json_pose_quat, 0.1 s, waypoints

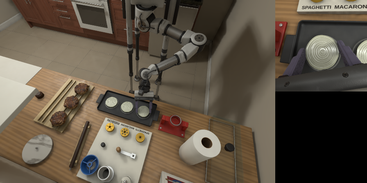R 757 102 28, 65 13 -74, 20 -98 0, 69. Base. Camera 1132 154 786, -55 -13 -83, -23 97 0
{"arm": {"position": [0.757, 0.102, 0.028], "rotation": [0.035, -0.929, -0.092, -0.355], "gripper": 0.069}, "base": [0.000, 0.000, 0.000]}

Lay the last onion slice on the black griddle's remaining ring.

{"arm": {"position": [0.757, 0.102, 0.023], "rotation": [0.033, -0.930, -0.088, -0.356], "gripper": 0.086}}
